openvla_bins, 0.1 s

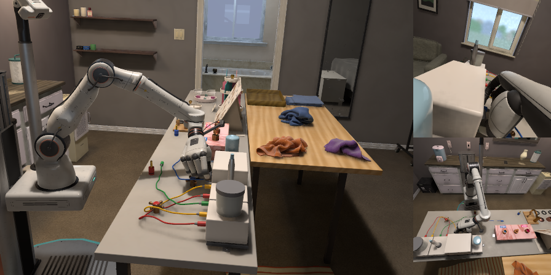R 13 170 1378, 29 96 0, -22 7 -97, 1, tips 22 48 155, 28 77 157, 9 64 89, -14 62 79, -31 60 72. Base. Camera 672, 4 -94 -34

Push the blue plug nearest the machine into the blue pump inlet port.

127 129 128 128 128 128 0 129 128 128 128 128 128 128 128 128 128 128 128 128 128 128 128 128 128
